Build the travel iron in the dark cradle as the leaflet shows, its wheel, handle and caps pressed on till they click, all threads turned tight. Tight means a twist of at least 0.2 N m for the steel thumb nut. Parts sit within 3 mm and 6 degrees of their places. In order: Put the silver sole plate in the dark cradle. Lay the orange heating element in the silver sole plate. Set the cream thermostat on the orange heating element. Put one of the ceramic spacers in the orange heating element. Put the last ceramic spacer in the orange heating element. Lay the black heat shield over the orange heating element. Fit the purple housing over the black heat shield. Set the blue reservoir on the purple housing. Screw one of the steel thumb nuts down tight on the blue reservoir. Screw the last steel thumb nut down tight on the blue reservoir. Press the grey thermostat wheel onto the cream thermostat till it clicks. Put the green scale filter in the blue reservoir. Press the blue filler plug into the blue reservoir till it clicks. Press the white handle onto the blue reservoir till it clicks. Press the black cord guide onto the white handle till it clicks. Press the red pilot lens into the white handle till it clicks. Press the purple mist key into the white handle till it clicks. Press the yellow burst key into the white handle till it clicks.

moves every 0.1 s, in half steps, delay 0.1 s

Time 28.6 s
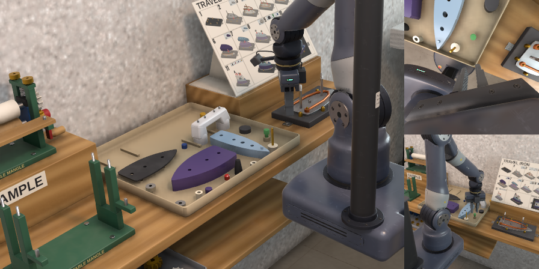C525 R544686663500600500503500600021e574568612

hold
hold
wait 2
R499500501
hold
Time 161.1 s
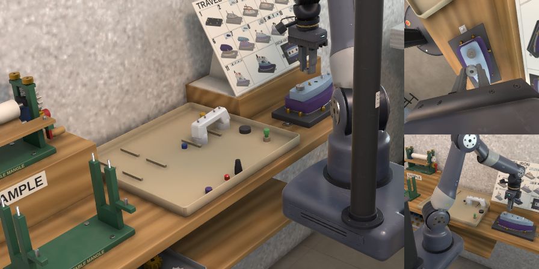C525 R565675713500600500432500573025e574575641

R549508564501454499500
R530522541503472500500
R513530518501486501500
R503520503
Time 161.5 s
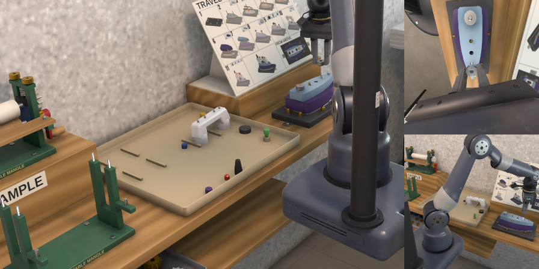C525 R575677728500600500411500546025e578581652

hold
hold
hold
hold
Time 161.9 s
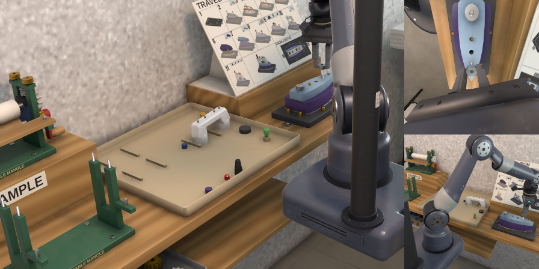C525 R576680728500600500410500545025e578582653

hold
R499498499
R497498497
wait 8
R501508499
R503518500
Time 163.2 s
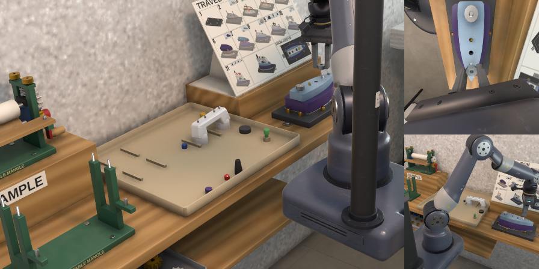C525 R575680728500600500410500545025e578582653

R503524500
R501522499
R501520499501500499500
R501518499
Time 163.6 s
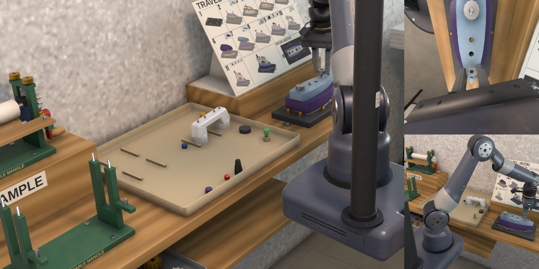C525 R575684728500600500410500545025e578583655

hold
R500506497
hold
hold
R500506497500548500500
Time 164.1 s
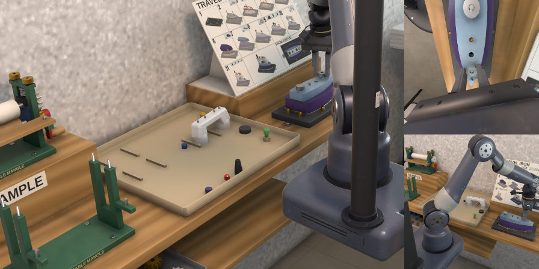C525 R576686728500600501410500545025e578583656

R500506497500598500500
R500506497499614501500
R500506497499616501500
R500506497500620500500
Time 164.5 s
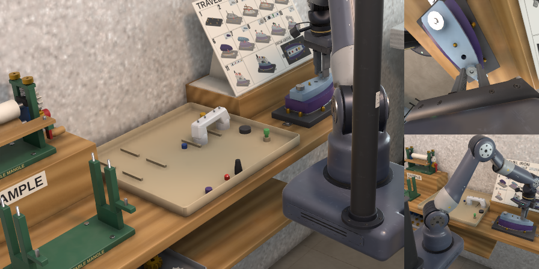C525 R576686728500600500457500590025e578584656

R500506497500618500500
R501506496500616500500
R501506496500620500500
R501506496500620500500
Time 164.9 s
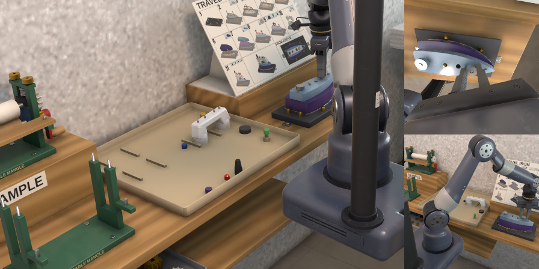C525 R576686729500600500543500590025e578584656

R500506494500616500500
R500506494500618500500
R500506494500618500500
R500506494499618501500
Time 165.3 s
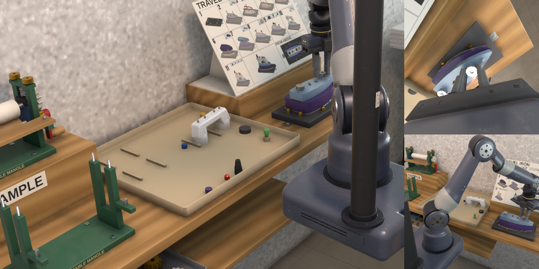C525 R576686729500600500597500525025e578584656

R500506494499616501500
R499506496500618500500
R499506496500618500500
R499506496499616501500
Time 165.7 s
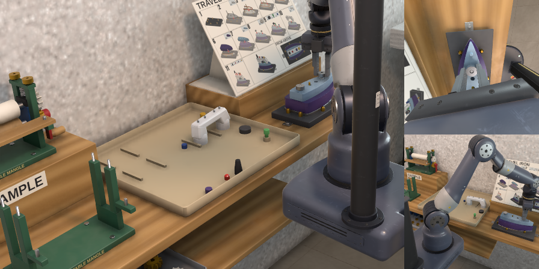C525 R576686729500600500581500442025e578584656

R499506496500616503500
R499506496501618501500
R499506496500618500500
R499506496500620500500
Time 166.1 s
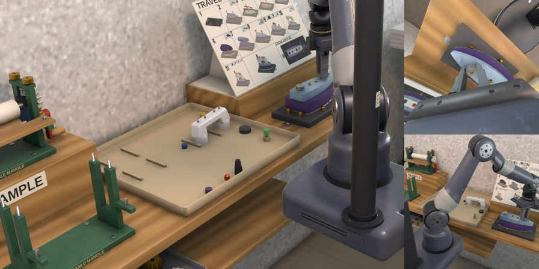C525 R576686728500600501509501400025e578584656

R499506496500618500500
R499506496500616500500
R499506496500610500500
R497504497500568500500
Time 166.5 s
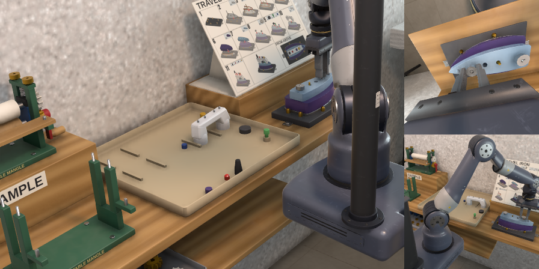C525 R576686728500600500429500429025e578584656

R499504499500524500500
hold
hold
R500506497500500500510
R500506497500500500508
